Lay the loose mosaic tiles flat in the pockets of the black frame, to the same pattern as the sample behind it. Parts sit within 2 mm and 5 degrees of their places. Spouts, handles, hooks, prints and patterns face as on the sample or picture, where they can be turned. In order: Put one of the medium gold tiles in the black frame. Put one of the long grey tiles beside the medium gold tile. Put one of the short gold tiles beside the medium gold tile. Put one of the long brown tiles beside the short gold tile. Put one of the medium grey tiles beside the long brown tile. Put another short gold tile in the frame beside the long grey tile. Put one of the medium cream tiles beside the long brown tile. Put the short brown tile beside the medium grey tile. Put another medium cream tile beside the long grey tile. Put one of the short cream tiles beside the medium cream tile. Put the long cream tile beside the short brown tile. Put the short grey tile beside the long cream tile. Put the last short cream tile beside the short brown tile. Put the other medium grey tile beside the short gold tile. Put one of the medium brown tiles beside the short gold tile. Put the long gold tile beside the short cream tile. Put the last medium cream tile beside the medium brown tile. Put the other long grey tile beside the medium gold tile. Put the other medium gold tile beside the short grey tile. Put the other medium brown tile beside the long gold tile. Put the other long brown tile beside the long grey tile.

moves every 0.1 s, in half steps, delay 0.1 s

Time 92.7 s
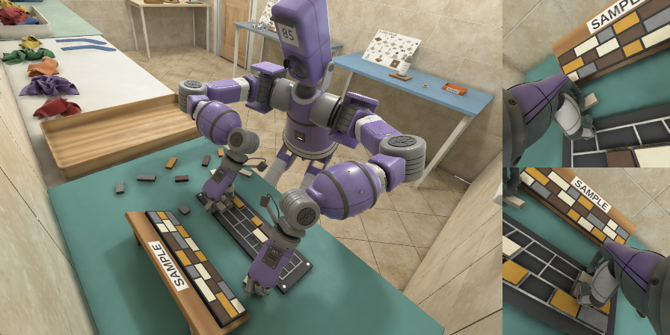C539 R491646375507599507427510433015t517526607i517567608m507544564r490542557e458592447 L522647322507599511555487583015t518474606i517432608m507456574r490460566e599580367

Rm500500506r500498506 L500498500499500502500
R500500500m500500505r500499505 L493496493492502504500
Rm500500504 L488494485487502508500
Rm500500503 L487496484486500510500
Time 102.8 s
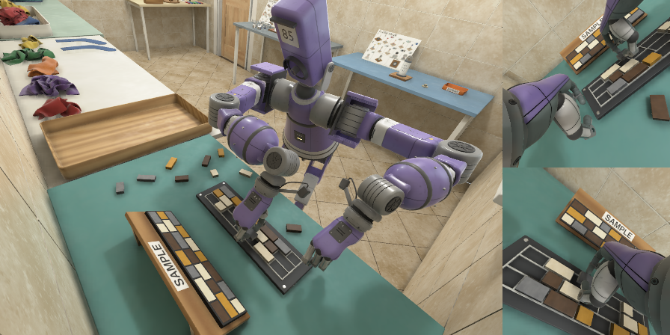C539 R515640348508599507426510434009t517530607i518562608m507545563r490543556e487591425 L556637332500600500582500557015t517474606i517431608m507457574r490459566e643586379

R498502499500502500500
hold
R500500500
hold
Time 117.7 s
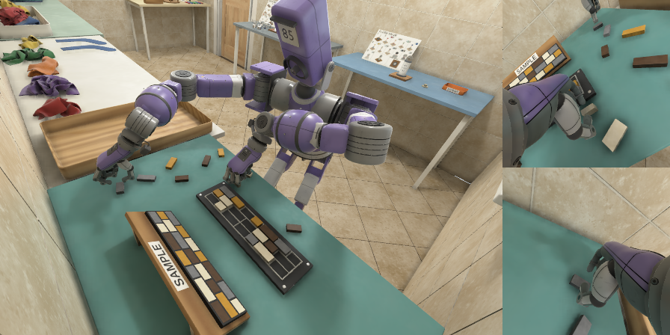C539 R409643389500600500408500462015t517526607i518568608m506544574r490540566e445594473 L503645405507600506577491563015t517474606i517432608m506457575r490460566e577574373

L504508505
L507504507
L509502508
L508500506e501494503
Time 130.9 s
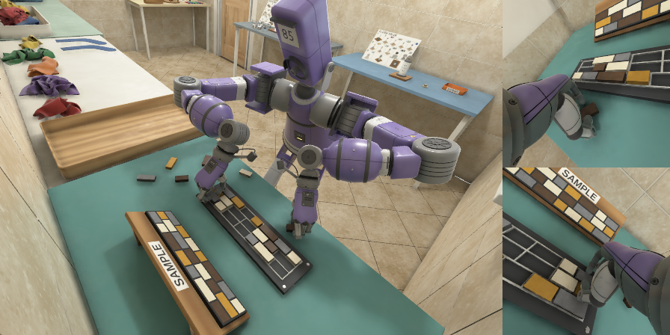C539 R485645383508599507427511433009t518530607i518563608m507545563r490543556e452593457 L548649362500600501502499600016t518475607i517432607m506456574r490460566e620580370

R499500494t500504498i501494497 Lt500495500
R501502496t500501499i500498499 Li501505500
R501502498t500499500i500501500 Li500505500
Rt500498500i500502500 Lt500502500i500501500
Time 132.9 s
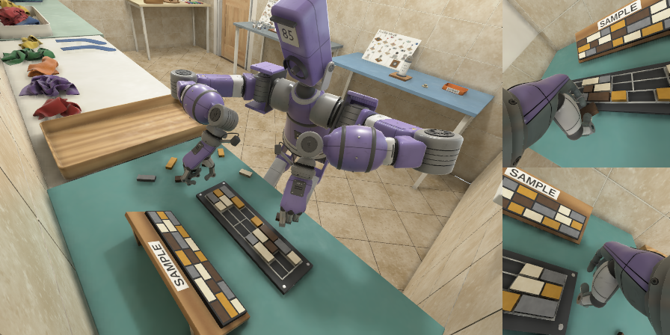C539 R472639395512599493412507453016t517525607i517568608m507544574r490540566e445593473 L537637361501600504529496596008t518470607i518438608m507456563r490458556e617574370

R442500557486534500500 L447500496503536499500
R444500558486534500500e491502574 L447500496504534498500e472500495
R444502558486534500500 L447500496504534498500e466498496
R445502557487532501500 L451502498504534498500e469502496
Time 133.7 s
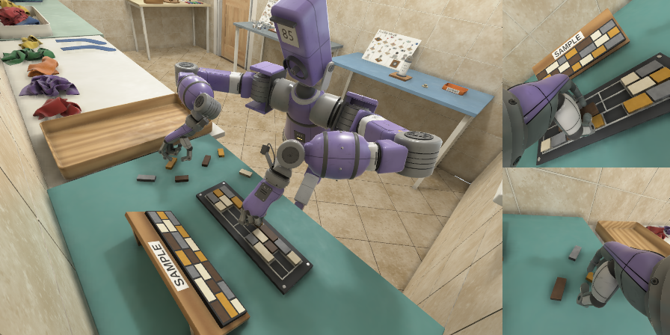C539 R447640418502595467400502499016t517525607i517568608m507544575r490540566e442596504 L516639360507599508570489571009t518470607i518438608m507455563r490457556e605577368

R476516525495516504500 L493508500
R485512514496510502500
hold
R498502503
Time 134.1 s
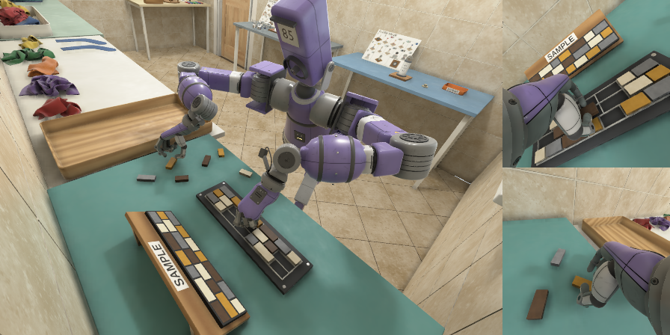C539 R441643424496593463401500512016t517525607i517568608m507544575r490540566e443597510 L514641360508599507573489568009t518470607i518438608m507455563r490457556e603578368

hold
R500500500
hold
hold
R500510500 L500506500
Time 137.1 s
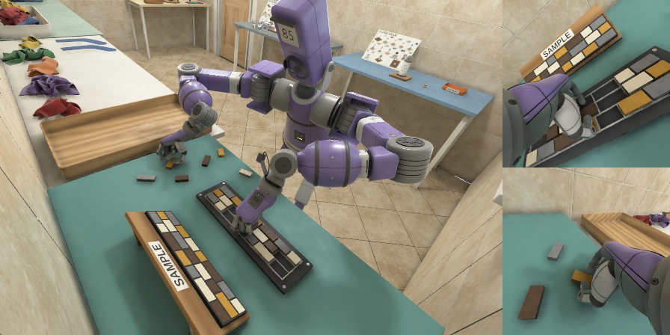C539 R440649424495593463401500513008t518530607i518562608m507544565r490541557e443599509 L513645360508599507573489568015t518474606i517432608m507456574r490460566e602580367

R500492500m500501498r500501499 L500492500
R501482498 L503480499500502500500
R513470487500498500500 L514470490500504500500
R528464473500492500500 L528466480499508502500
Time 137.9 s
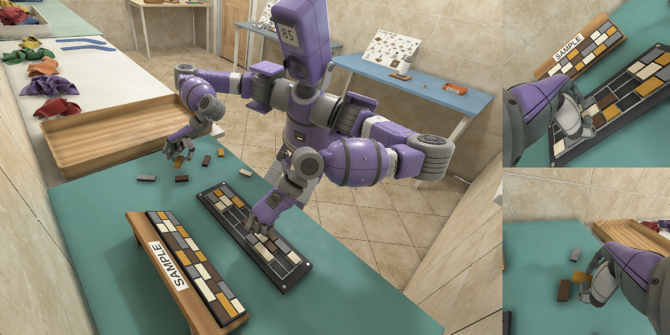C539 R452638413500593463400501503009t518530607i518562608m507545562r490542556e442597499 L525637352506600505580492560015t518474606i517432608m507456574r490460566e614578369

R580494421499478497500e510492403 L581500444498520503500
R580498424499478497500e515498406 L581500444498520503500
R580500424499478497500e520500410 L584500444498520503500
R580498424499480497500e526498411 L583500445498520503500
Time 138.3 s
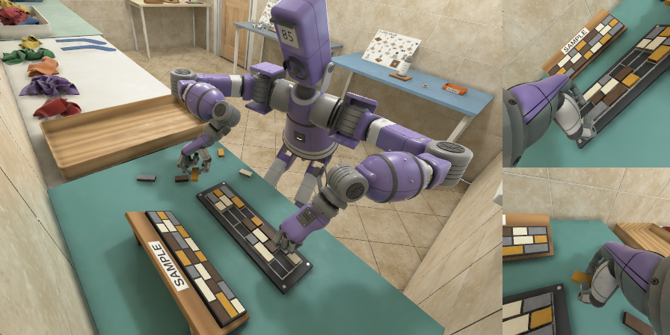C539 R469637397508593463401503487009t518530607i518562608m507545562r490542556e443595479 L542637340504600503588495548015t518474606i517432608m507456574r490460566e631584373

R582500422499478497500e532496413 L583500445498520503500
R579500423501478498500 L578502446498520503500
R578500425499480497500 L569500452498518503500
R580500424499480497500 L557502462499514502500
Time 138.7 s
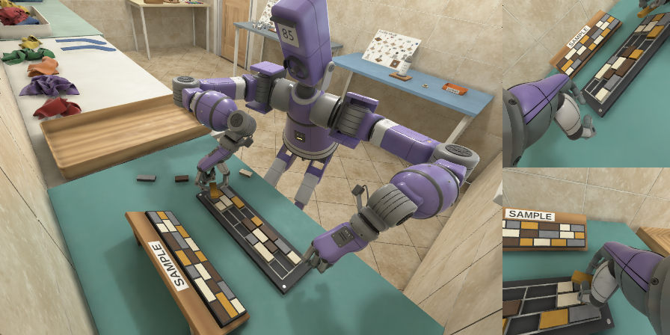C539 R487636381515593466404505472009t518530607i518562608m507545562r490542556e450594460 L559637328501600501594499535015t518474606i517432608m507456574r490460566e641588377

R579500423499478497500 L537500474499508502500
R579500423499478497500 L520500485500506500500
R582500422499478497500 L510500492
R582500422499480497500
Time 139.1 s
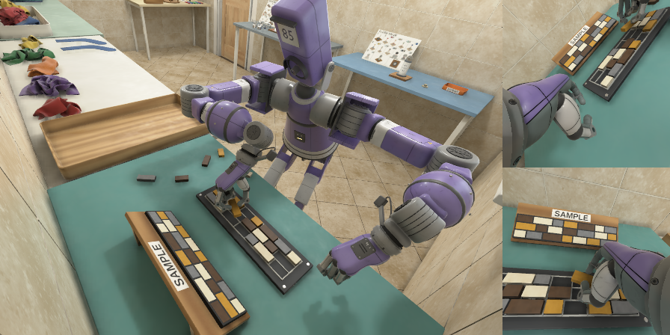C539 R504637365522593469410507458009t518530607i518562608m507545562r490542556e461594444 L566637323500600501596500529015t518474606i517432608m507456574r490460566e644590378

R579498423499480497500
R579498423499478497500
R581500420501478498500
R578502425501480498500
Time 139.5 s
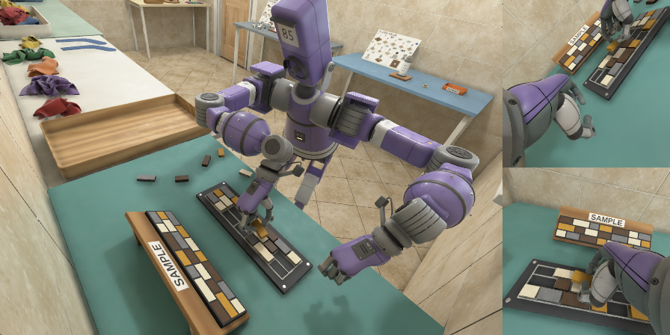C539 R522637348528593474417509444009t518530607i518562608m507545562r490542556e475594431 L567637323500600501596500529015t518474606i517432608m507456574r490460566e644590378

R569510433499482497500
R552520448499486497500
R534520465498490499500
R519514479
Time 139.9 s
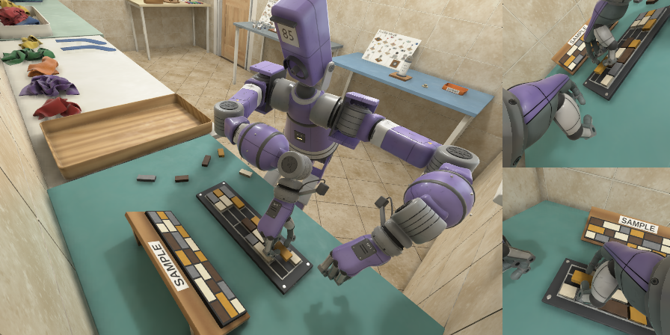C539 R536639336532592479425511435009t518530607i518562608m507545562r490542556e491596423 L567637323500600500596499529015t518474606i517432608m507456574r490460566e644590378

R507506490
R501502496
hold
R500502500
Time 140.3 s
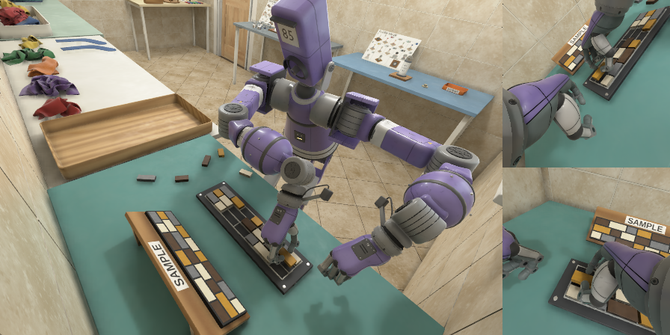C539 R537641334532592478426510434009t518530607i518562608m507545562r490542556e495597422 L567637323500600500596500529015t518474606i517432608m507456574r490460566e644590378

hold
hold
hold
R499506502500498500500
R499512502
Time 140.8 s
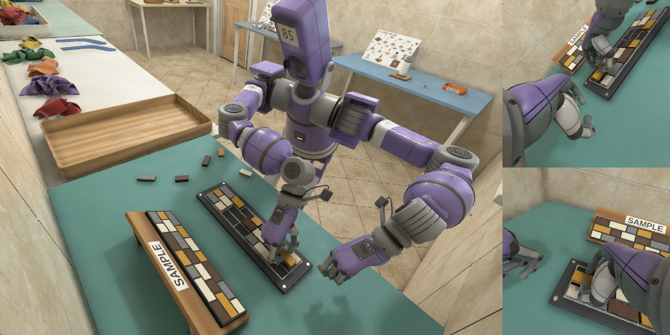C539 R537641334532592478426510434009t518530607i518562608m507545562r490542556e495597422 L567637323500600501596500529015t518474606i517432608m507456574r490460566e644590378

R500516500
R500516500
R500512500
R500508500
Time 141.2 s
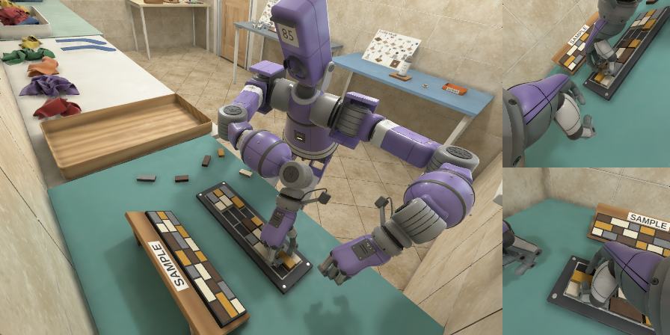C539 R537644334532592479426510433009t518530607i518562608m507545562r490542556e495598422 L567637323500600501596500529015t518474606i517432608m507456574r490460566e644590378

R499506497
hold
R501502496
R502502494t500504498i501494498r500501500
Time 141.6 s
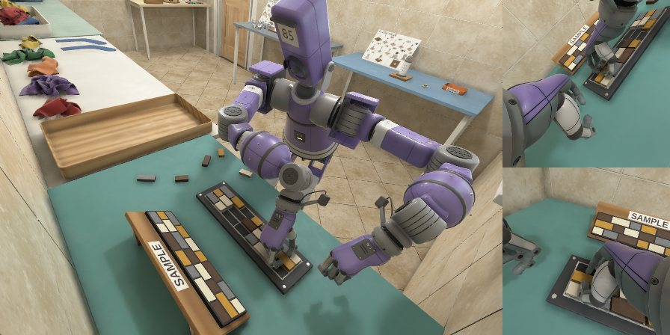C539 R537645333532592479426510433009t518530607i518562608m507545562r490542556e495599422 L567637323500600501596500529015t518474606i517432608m507456574r490460566e644590378

Rt500501499i500498499r500501500
Rt500499500i500501500r500499500
R500502500t500498500r500499500
Rt500497500i500502500
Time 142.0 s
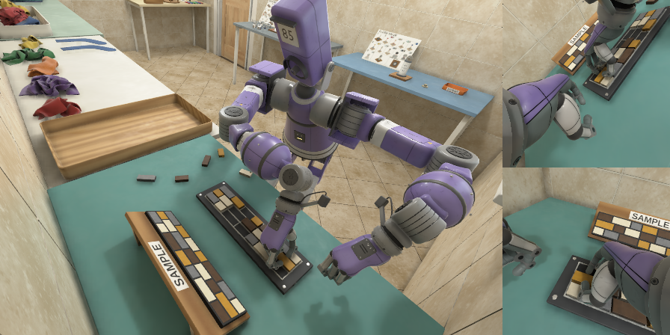C539 R537645333532592479426510433009t518529607i518562608m507545562r490542556e496599421 L567637323500600500596500529015t518474606i517432608m507456574r490460566e644590378

Rt500497501i500503500
R500500500t500495500i500505500
Rt500495501
Rt500496500
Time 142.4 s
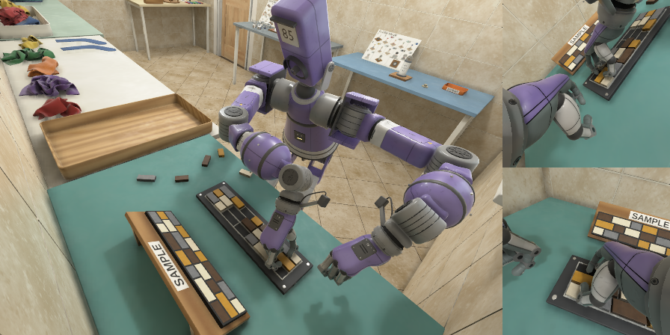C539 R537645333532592479426510433016t518525607i518567608m507545562r490542556e495599421 L567637323500600500596500529015t518474606i517432608m507456574r490460566e644590378

hold
hold
Rt499502500i499501500m500499502r500500502
Ri499500500m500499504r500499504
Rt500503500
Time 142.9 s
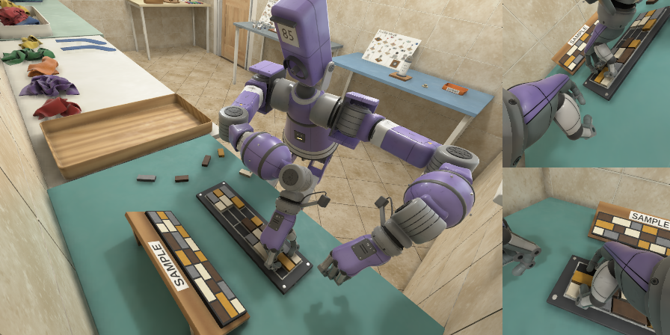C539 R537645333532592479426510433018t518523607i517569608m507544564r490542557e495599421 L567637323500600501596500529015t518474606i517432608m507456574r490460566e644590378

hold
Rm500500501
hold
R500498500
R500482500
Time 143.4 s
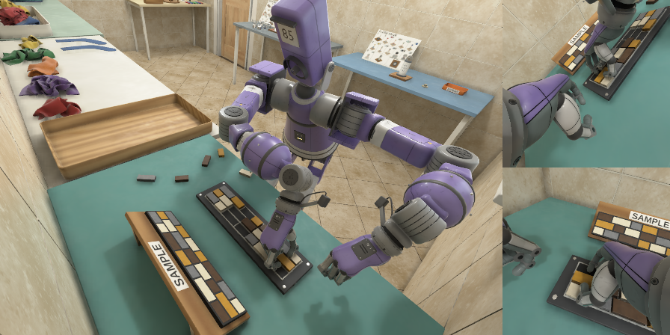C539 R537645333532592479426510433015t518526607i517568608m507544567r490541560e495599421 L567637323500600501596500529015t518474606i517432608m507456574r490460566e644590378

R500468500m500500502r500500501
R500464500m500500504r500499503
R502472501i500500499m500500505r500499505
R502484501m500500505
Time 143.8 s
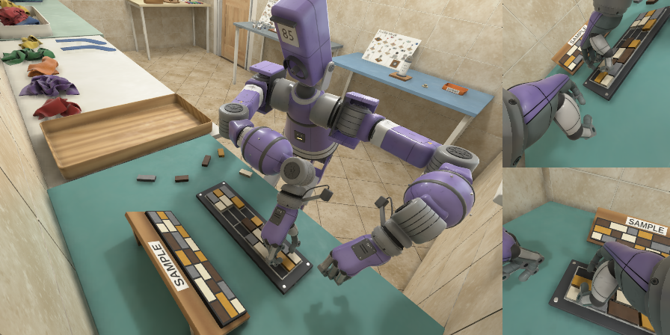C539 R537640333532592478426510434015t518526607i517568608m507544570r490540562e495597421 L567637323500600500596500529015t518474606i517432608m507456574r490460566e644590378

Rr500500503
hold
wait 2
Rt499500499 B499501496
Rm500500501 B498502485
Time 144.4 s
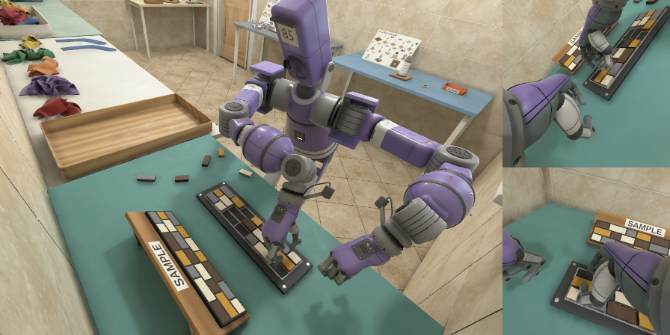C539 R537638333532592479426510433015t518526607i517568607m507544574r490540566e495595421 L567637323500600501596500529015t518474606i517432608m507456574r490460566e644590378

R500500500 B496504468
B494506452
B492507440
B490508433
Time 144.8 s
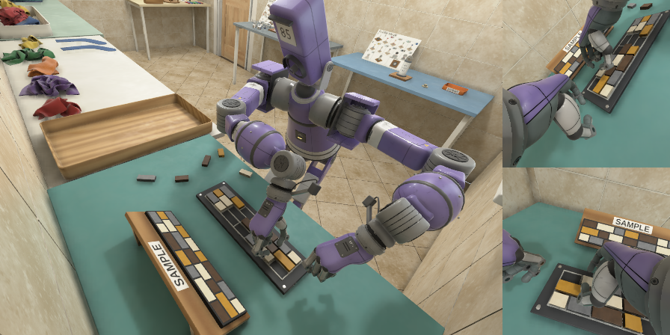C539 R526638337530592476421510440015t517526606i517568607m507544574r490540566e492595429 L555637325500600501598500521015t518474606i517432608m507456574r490460566e636590373

B490509429
B491509432
B492508438
B493507447
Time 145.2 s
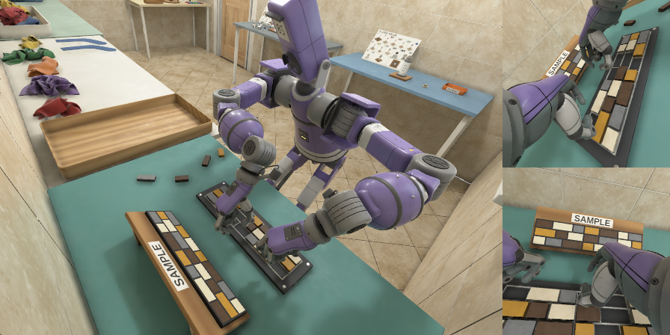C539 R503638350525592470410510457015t517526606i517568607m507544574r490540566e487595447 L528637333501600500600499501015t518474606i517432608m507456574r490460566e617590364

B494505461
R500500500 B497503478
hold
hold
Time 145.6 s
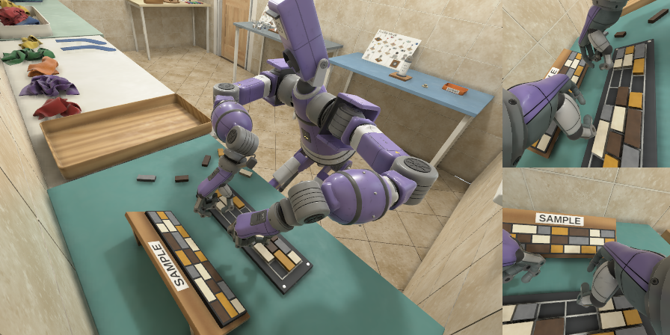C539 R490638361521592467406510468015t517526606i517568607m507544574r490540566e486596458 L513637340501600500599499489015t518474606i517432608m507456574r490460566e605590360

hold
hold
hold
hold
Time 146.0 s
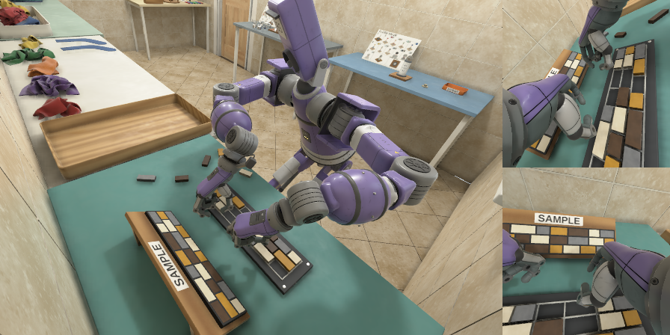C539 R490638360521592468406510468015t517526606i517568607m507544574r490540566e486596458 L513637340500600500599500489015t518474606i517432608m507456574r490460566e605590360

R493496517502498501500 L500500514500494500500
R484490538503496502500 L499500530500486500500
R472492563505496503500 L498498549500478500500
R464496582508494506500 L497498565500470500500
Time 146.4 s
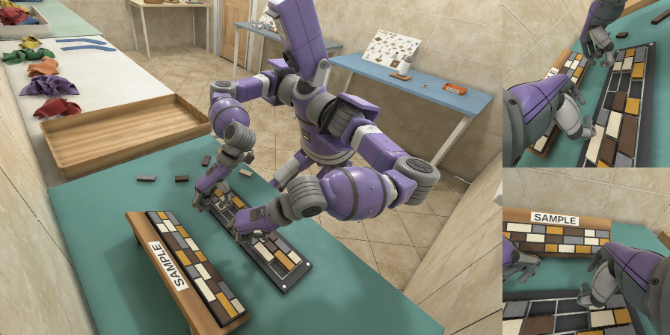C539 R487637366520593469406510467015t517526606i517568607m507544574r490540566e483595461 L512637344501600500600499496015t518474606i517432608m507456574r490460566e607590360

R458500597511492505500 L498500578500464500500
R457500599511490505500 L498500581500464500500
R454500604510492507500 L497500583500462500500
R456500603510492507500 L495500582500462500500
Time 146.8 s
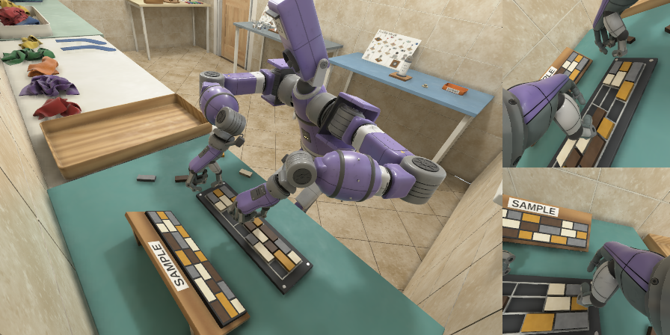C539 R478637386518596476408508462015t517526606i517568607m507544574r490540566e471593477 L512637360501600500598499520015t518474606i517432608m507456574r490460566e610590361

R456500603510492507500 L497500583502462501500e471482497
R456500601512490508500 L497500580502462501500e460478495
R454500604512490508500 L497500583502460501500e443472495
R458500602510492507500 L495500582501462498500
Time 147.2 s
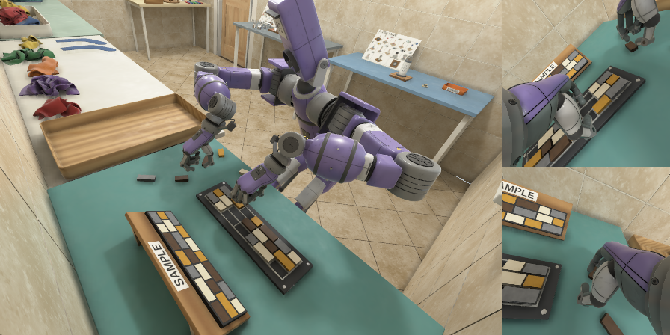C539 R469637408513598484410505456015t517526606i517568607m507544574r490540566e462592497 L511637378500600500588500547015t518474606i517432608m507456574r490460566e605587360

R459498600510492507500 L497500580501462498500
R456500603510492507500 L497500583500462500500
R456500601510492507500 L497500583500462500500
R456500601509492508500 L497502583500462500500
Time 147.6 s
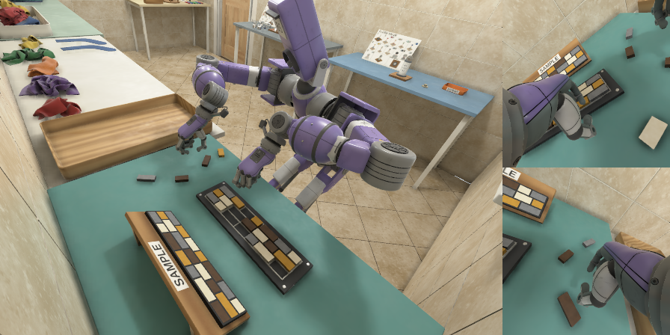C539 R459637430508599491413503451015t517526606i517568607m507544574r490540566e460591518 L511637395500600500572500569015t518474606i517432608m507456574r490460566e587581360

R457500599509492508500 L497508580500462500500e378472538
R458500602509492508500 L497514580501462498500e377476549
R463500586508492506500 L496522570501468498500e395482552
R471500567507494504500 L498526557502474501500e418478553
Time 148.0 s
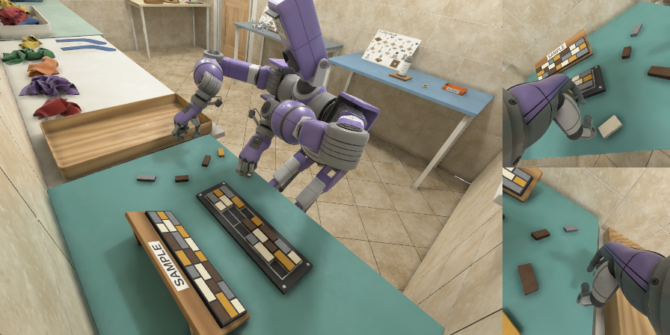C539 R450637452503600497416501446015t517526606i517568607m507544574r490540566e463592540 L510639412500600500551500586015t518474606i517432608m507456574r490460566e561575368

R480500544504496505500 L500522536502482501500e447486539
R489500527 L500514522500490500500
R495500511502498501500 L499508509
R498500503 L498502503501498498500
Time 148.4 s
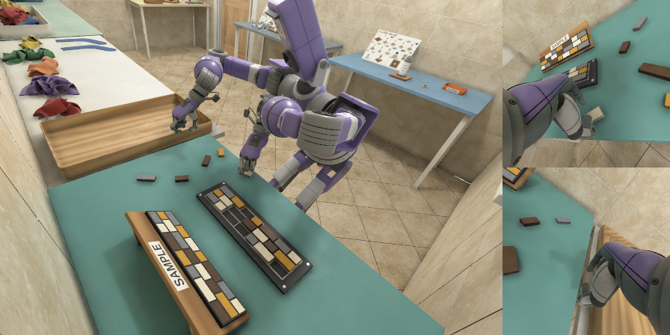C539 R446637461500600499417500444015t517526606i517568607m507544574r490540566e467593550 L510643419500600500541500591015t518474606i517432608m507456574r490460566e548573376

L500500500
hold
hold
R500500500
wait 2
L500510500
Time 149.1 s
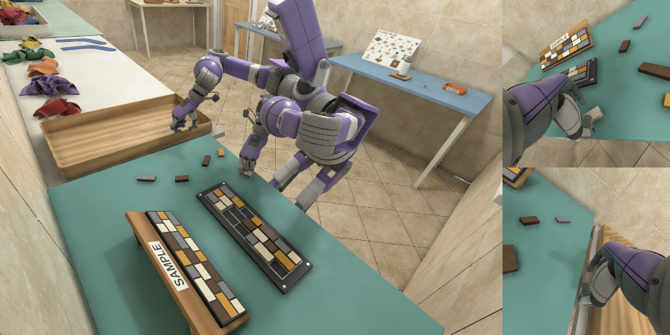C539 R446637461500600500417500444015t517526606i517568607m507544574r490540566e467593551 L510643419500600500540500591015t518474606i517432608m507456574r490460566e548573377

L500520500
L500524500
L500522500
L500518500499500502500
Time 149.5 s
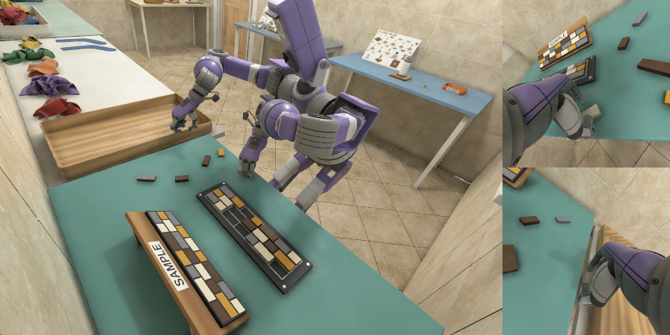C539 R446637461500600500417500444015t517526606i517568607m507544574r490540566e467593551 L510646419500600500540500591015t518474606i517432608m507456574r490460566e547575377

L500512500
hold
L500502500
Lt500497500i501503499
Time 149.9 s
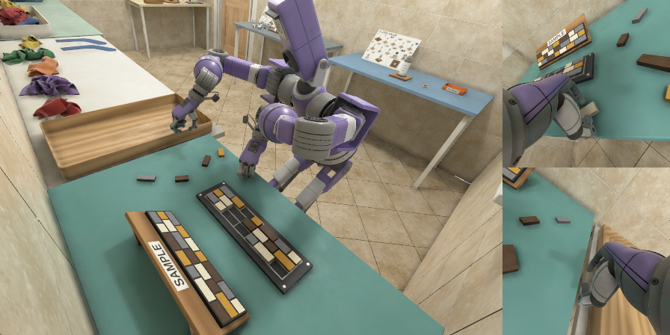C539 R446637461500600500417500444015t517526606i517568607m507544574r490540566e467593551 L510649419500600500540500591015t518474606i517432608m507456574r490460566e546577377

Lt500495500i501506499
Li501505500
Li500505500
Lt500502500i499500500
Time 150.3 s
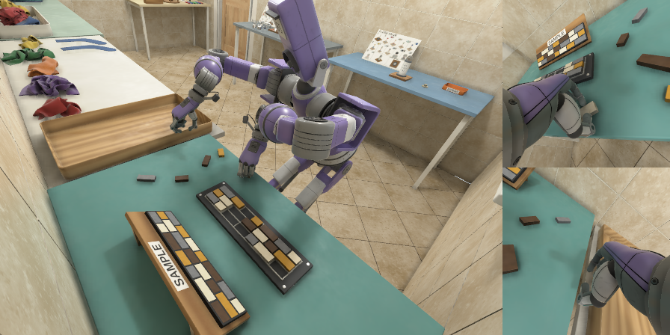C539 R446637461500600500417500444015t517526606i517568607m507544574r490540566e467593551 L510649419500600500540500591008t518470607i518437608m507456574r490460566e546577377

Lt500500499i500502499m500500499r500500499
Lt500498498i501503498m500500497r500500497
Lt500496498i501505498
Lt500495499i501505498m500500497r500500497
Li501506498m500500497r500500497
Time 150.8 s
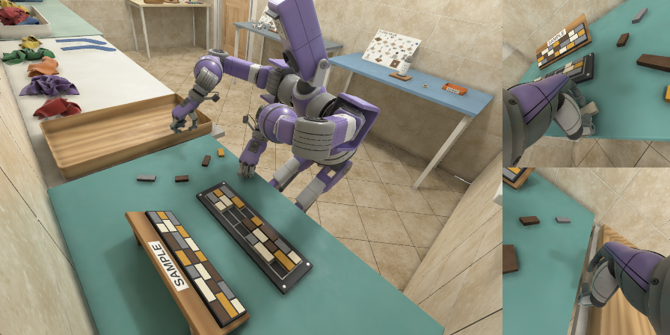C539 R446637461500600500417500444015t517526606i517568607m507544574r490540566e467593551 L510649419500600500540500591008t518470606i518437608m507456571r490460563e546577377

Lt500495498i501507497m500500497r500500497
Lm500500497r500500497
Lm500500497r500499497
L500500500
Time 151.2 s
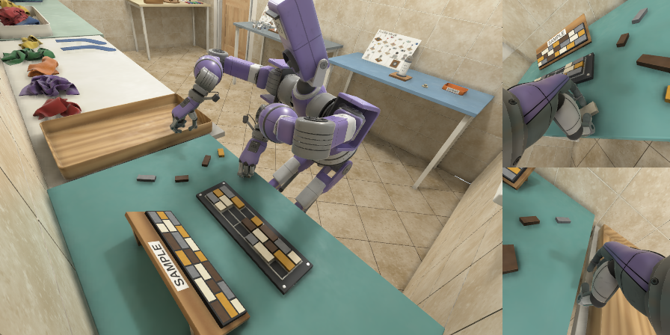C539 R446637461500600500417500444015t517526606i517568607m507544574r490540566e467593551 L510649419500600500540500591008t518470607i518437608m507456567r490460560e546577377

L500492500m500500497r500499498
L499482497
L501472481503504499500
L503464461503510499500m500499498r500499499e561478467
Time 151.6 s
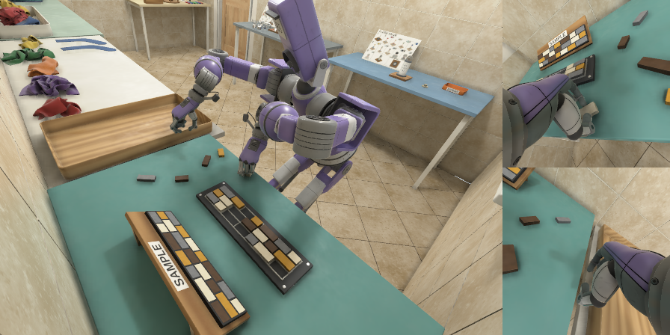C539 R446637461500600500417500444015t517526606i517568607m507544574r490540566e467593551 L510647419500600500541500591008t518470607i518438608m507456564r490458557e546576377

L504458433504516498500e599476451
L506456410505522496500
L509466395505524496500
L508480389504526498500
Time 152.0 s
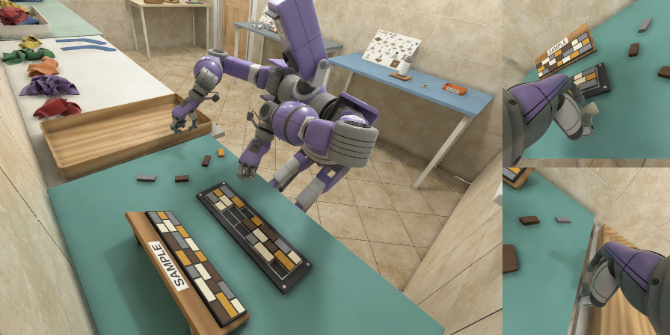C539 R446637461500600500417500444015t517526606i517568607m507544574r490540566e467593551 L511638404502600503552496585009t518470607i518438608m507455563r490457556e565573367

L506494388505528496500e624536470
L506500391505528496500e608534484
L505512407502522497500e579530491
L504522423502518497500e551528496
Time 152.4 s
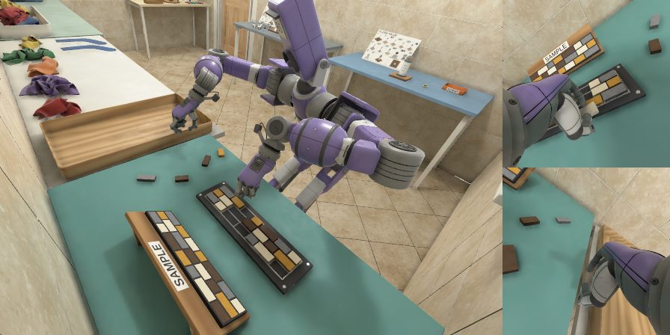C539 R446637461500600500417500444015t517526606i517568607m507544574r490540566e467593551 L512637381505600507567491574009t518470607i518438608m507455562r490457556e591579361

L503522449501512498500e530520499
L503514471500508500500
L502506487
hold
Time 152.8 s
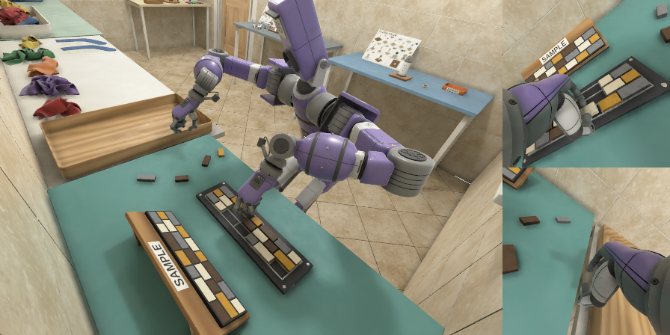C539 R446637461500600500417500444015t517526606i517568607m507544574r490540566e467593551 L513641371507599507573490568009t518470607i518438608m507455562r490457556e600584360

hold
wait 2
L500508500
L498514499499500497500
L498518499
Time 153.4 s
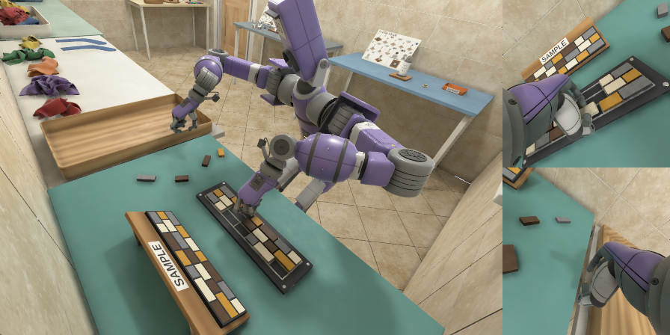C539 R446637461500600500417500444015t517526606i517568607m507544574r490540566e467593551 L513641371507600507573490568009t518470607i518438608m507455562r490457556e600584360

L500516500
L500512500
L500510500
hold
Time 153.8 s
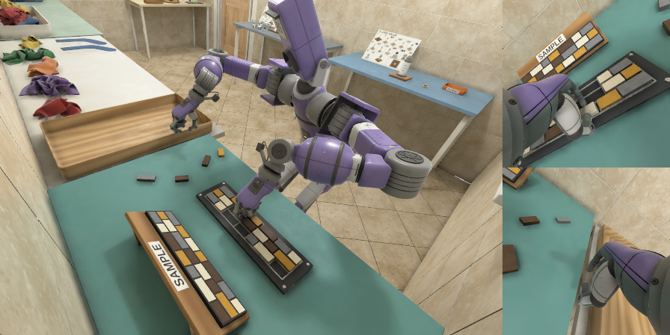C539 R446637461500600500417500444015t517526606i517568607m507544574r490540566e467593551 L513645371508599507573489568009t518470607i518438608m507455562r490457556e599585360

L497502501
L494502501
L493502500t500496498i501505499
Lt500499499i500502499
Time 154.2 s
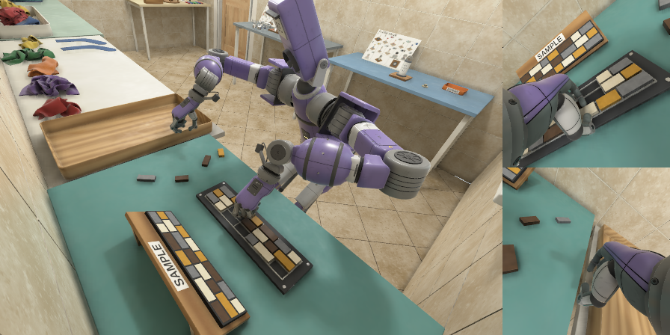C539 R446637461500600500417500444015t517526606i517568607m507544574r490540566e467593551 L512645371508599507573489568009t518470607i518438608m507455562r490457556e598585360

L500500500t501501500i500499500
Li500498500
Lt500503500i500497500
Li500497500
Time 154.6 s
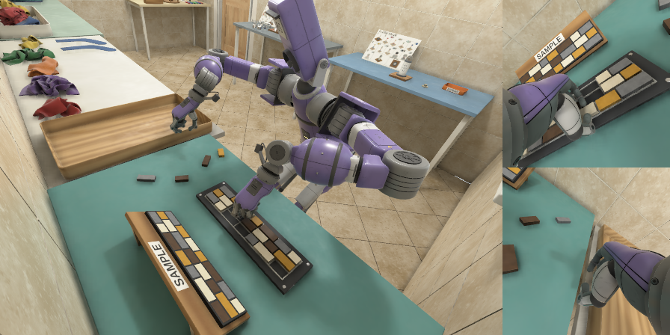C539 R446637461500600500417500444015t517526606i517568607m507544574r490540566e467593551 L512646371508599507573489568010t518471607i518437608m507455562r490457556e598586360

Lt499503500i499496500m500500502r500501501
Lm500501506r500501505
Lm500502507r500501505
Lm500501507r500501506
